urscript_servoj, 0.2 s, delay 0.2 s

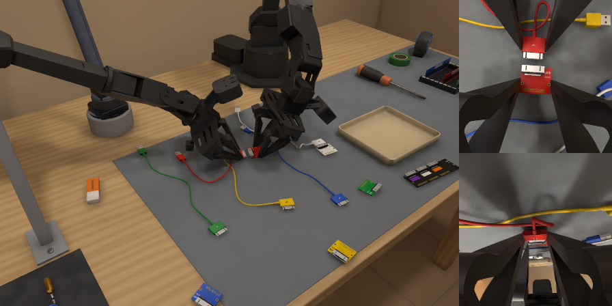R joints 72 41 80 -30 19 39, 292 124 17, 36 59 -72, -84 54 2, 25. L joints 38 18 112 29 52 78, 315 171 13, -22 -32 -92, -85 53 2, 34. Camera 740 -326 498, -58 55 -61, 69 72 -1
servoj([1.2487, 0.7104, 1.3936, -0.5166, 0.3233, 0.6809]) # right
rq_move(159) # right
servoj([0.6650, 0.3207, 1.9499, 0.5078, 0.9103, 1.3616]) # left
rq_move(124) # left

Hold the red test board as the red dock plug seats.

servoj([1.2486, 0.7190, 1.3801, -0.5133, 0.3233, 0.6784]) # right
rq_move(198) # right
servoj([0.6650, 0.3206, 1.9510, 0.5114, 0.9066, 1.3579]) # left
rq_move(163) # left
